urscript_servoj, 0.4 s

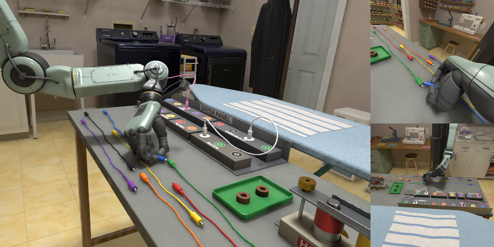R joints 60 17 79 -43 -109 139, 176 -497 0, -15 -40 -91, -94 34 0, 0, tips 22 41 127, 25 66 130, 8 53 77, -13 50 69. Torso joints 684. Base. Camera -463 -716 329, 93 22 -31, 25 -97 6
servoj([1.0431, 0.2982, 1.3790, -0.7521, -1.8985, 2.4213])
rq_move(255)
set_thumb([0.022, 0.041, 0.127])
set_index([0.025, 0.066, 0.130])
set_middle([0.008, 0.053, 0.077])
set_ring([-0.013, 0.050, 0.069])
set_torso([0.684])
set_base([0.000, 0.000, 0.0000])

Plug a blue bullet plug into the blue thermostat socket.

servoj([0.9744, 0.1504, 1.6808, -0.7536, -1.7667, 1.9650])
set_thumb([0.024, 0.050, 0.124])
set_index([0.027, 0.056, 0.125])
set_middle([0.008, 0.054, 0.075])
set_ring([-0.013, 0.052, 0.067])
